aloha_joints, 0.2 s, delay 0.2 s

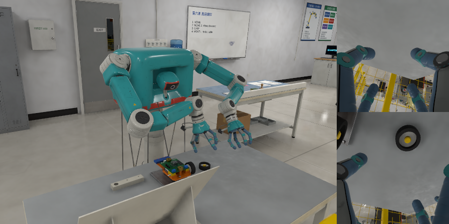R joints 48 19 -65 107 35 -92 18, 382 -11 988, 30 13 -94, 36 90 24, 96, tips 0 -55 123, 96 0 109, 0 55 123, -93 0 112. L joints 45 50 -74 114 20 -63 51, 468 184 966, 60 -14 -79, -62 54 -57, 70, tips 0 42 123, 42 0 123, 0 -42 123, -42 0 123. Torso joints 624. Base. Camera 1019 -917 1498, -67 68 -30, 71 71 2
[0.791, 0.864, -1.292, 1.983, 0.343, -1.105, 0.886, 0.56, 0.000, 0.042, 0.123, 0.042, 0.000, 0.123, 0.000, -0.042, 0.123, -0.042, 0.000, 0.123, 0.831, 0.324, -1.139, 1.872, 0.606, -1.614, 0.306, 0.76, 0.000, -0.055, 0.123, 0.096, 0.000, 0.109, 0.000, 0.055, 0.123, -0.093, 0.000, 0.112, 0.624, 0.000, 0.000, 0.000]

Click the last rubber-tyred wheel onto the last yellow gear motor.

[0.789, 0.868, -1.292, 1.984, 0.343, -1.102, 0.886, 0.56, 0.000, 0.042, 0.123, 0.042, 0.000, 0.123, 0.000, -0.042, 0.123, -0.042, 0.000, 0.123, 0.796, 0.140, -1.144, 1.600, 0.627, -1.649, 0.425, 0.77, 0.000, -0.055, 0.123, 0.096, 0.000, 0.109, 0.000, 0.055, 0.123, -0.097, 0.000, 0.108, 0.624, 0.000, 0.000, -0.001]
